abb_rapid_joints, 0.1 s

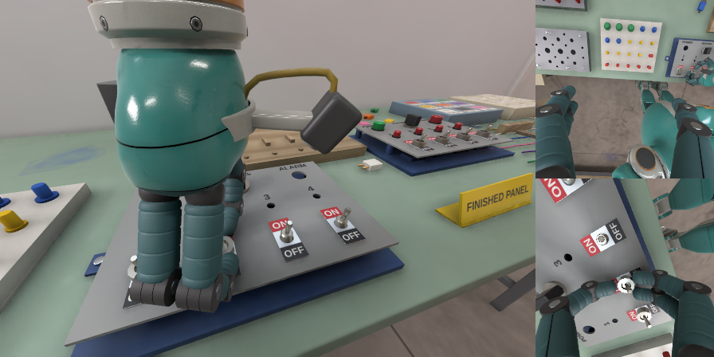R joints 90 38 -77 124 82 -87 -52, 307 -22 38, 1 0 -100, -91 40 0, 19, tips 0 -19 129, 12 17 131, -12 17 131. L joints 16 138 24 103 -37 99 -59, 306 315 391, 0 0 -100, 0 -100 0, 126, tips 0 75 145, 12 -74 147, -12 -74 147. Torso joints 471. Base. Head -18 33. Camera 193 -27 182, 80 -26 -55, -30 -95 0
T_ROB_R: MoveAbsJ [89.8,37.7,-76.8,123.7,81.9,-87.1,-51.6], vmax, fine, tool0;
T_ROB_R: g_MoveTo 19.0;
T_ROB_R: Set_thumb [0.0,-18.7,129.3];
T_ROB_R: Set_index [11.5,17.4,130.8];
T_ROB_R: Set_middle [-11.5,17.3,130.9];
T_ROB_L: MoveAbsJ [15.7,137.6,24.2,103.0,-36.9,99.3,-58.6], vmax, fine, tool0;
T_ROB_L: g_MoveTo 126.1;
T_ROB_L: Set_thumb [0.0,75.1,145.4];
T_ROB_L: Set_index [11.5,-74.1,146.5];
T_ROB_L: Set_middle [-11.5,-74.1,146.5];
Set_torso [471.1];
Set_base [0.0,0.0,0.0];
Set_head [-17.7,33.0];

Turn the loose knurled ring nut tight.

T_ROB_R: MoveAbsJ [90.9,38.0,-78.0,123.7,82.4,-85.7,-80.9], vmax, fine, tool0;
T_ROB_R: g_MoveTo 18.9;
T_ROB_R: Set_thumb [0.0,-18.8,129.4];
T_ROB_R: Set_index [11.5,17.5,130.8];
T_ROB_R: Set_middle [-11.5,17.4,130.8];
Set_head [-17.7,32.9];
